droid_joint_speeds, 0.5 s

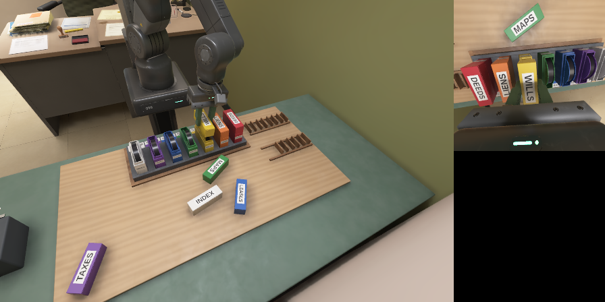R joints -24 33 103 -8 50 28, 451 76 137, -6 -14 -99, 2 -99 13, 31. Torso joints 459. Base. Camera 942 -90 575, -59 31 -75, 42 91 4

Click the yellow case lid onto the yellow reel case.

[0.00, 0.08, 0.02, -0.01, -0.10, 0.00, 0.81, 0.000, 0.000, 0.000, 0.000]
